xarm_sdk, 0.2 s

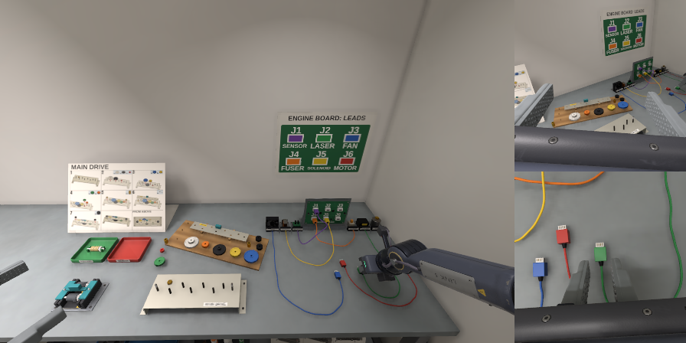R 515 -385 48, 48 1 -88, 2 -100 -1, 25. L 257 325 372, 85 -52 -7, -52 -83 -17, 110. Base. Camera 62 -3 682, 87 -2 -49, -3 -100 0
right.set_servo_cartesian([515.1, -385.0, 48.4, -179.5, -28.9, 0.6])
right.set_gripper_position(191)
left.set_servo_cartesian([256.9, 325.1, 372.2, -113.0, -79.6, -98.8])
left.set_gripper_position(850)
base.move(0.0, 0.0, 0.0)

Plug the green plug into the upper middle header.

right.set_servo_cartesian([516.8, -385.3, 46.6, -179.5, -28.7, 0.6])
left.set_servo_cartesian([256.7, 325.0, 372.3, -112.7, -79.6, -99.1])
base.move(-0.1, 0.0, 0.0)
